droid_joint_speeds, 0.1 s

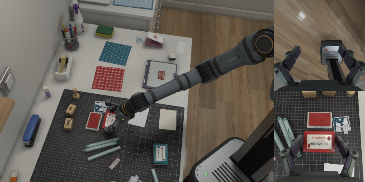R joints 13 28 76 4 -64 -136, 571 -500 49, 40 -40 -82, -71 -71 0, 91. L joints 21 0 78 0 -99 0, 532 216 39, 0 0 -100, 0 -100 0, 106. Torso joints 749. Camera 871 55 1192, -36 -44 -82, -81 59 4

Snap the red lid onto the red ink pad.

[0.29, 0.03, -0.35, 0.06, 0.09, -0.16, 0.23, -0.02, 0.00, 0.03, 0.00, -0.01, 0.00, 0.00, 0.000]
